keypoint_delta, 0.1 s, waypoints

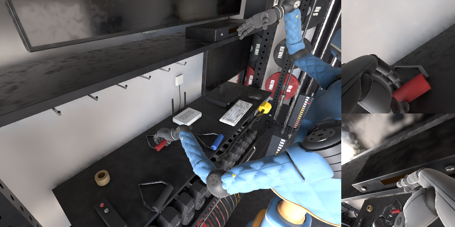R 377 128 910, -57 44 -69, -68 22 70, 96, tips 17 -13 122, 29 106 124, 6 107 125, -18 107 121. L -69 688 773, -19 96 19, 77 27 -57, 25, tips 17 -25 123, 25 -66 125, 6 -67 125, -14 -67 121. Camera 722, -2 54 84, 100 4 0

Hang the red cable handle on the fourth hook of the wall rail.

R501499498499501501499501501 L520446483466490530491490511t504468488i498521493m500509497r500504499
